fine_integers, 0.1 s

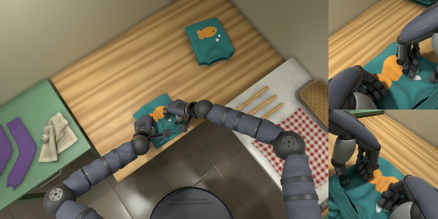R 564 114 832, -23 12 -97, 62 78 -5, 25, tips 15 27 124, 21 66 125, 4 68 125, -13 68 122, -28 69 109. L 530 197 828, -2 -27 -96, -97 -21 8, 27, tips 15 -27 125, 21 -67 125, 3 -69 125, -13 -70 121, -27 -70 110. Base. Camera 297 162 1990, 26 -1 -96, -3 -100 0
56417,11428,83164,-9611,-27142,-494,2489,1522,2716,12405,2070,6645,12491,387,6765,12507,-1274,6787,12162,-2765,6886,10946,53015,19703,82814,22706,-18086,2243,2654,1457,-2664,12454,2092,-6734,12541,347,-6900,12518,-1276,-6954,12120,-2710,-6988,10951,0,0,0

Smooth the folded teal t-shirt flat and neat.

56226,11261,83148,-9584,-27124,-617,3323,1501,2328,12415,2069,6965,12519,387,7365,12507,-1174,7487,12062,-2763,7257,10945,52745,19737,82691,22788,-18172,2276,3403,1462,-2317,12454,2093,-7061,12583,367,-7397,12529,-1233,-7469,12142,-2709,-7321,10950,3,0,2
